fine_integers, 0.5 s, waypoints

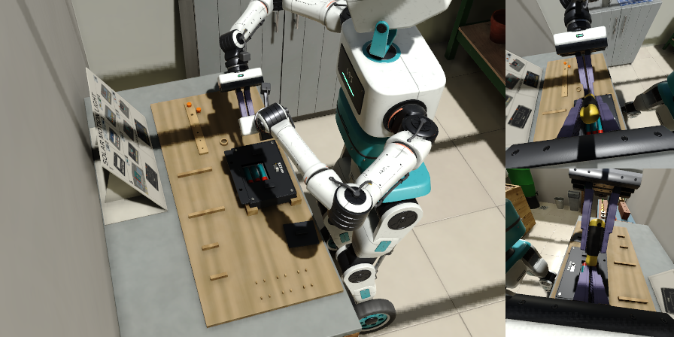R 415 -51 1036, -6 77 -64, 100 7 -1, 5. L 412 -6 1078, 4 -64 -77, -100 -7 1, 33. Base. Camera 665 1165 2312, -13 -63 -76, -98 20 0
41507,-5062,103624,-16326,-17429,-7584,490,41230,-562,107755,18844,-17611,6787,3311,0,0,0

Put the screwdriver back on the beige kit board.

41498,-5060,103648,-16317,-17446,-7593,0,41239,-449,107865,18851,-17606,6822,4811,16,-8,-1
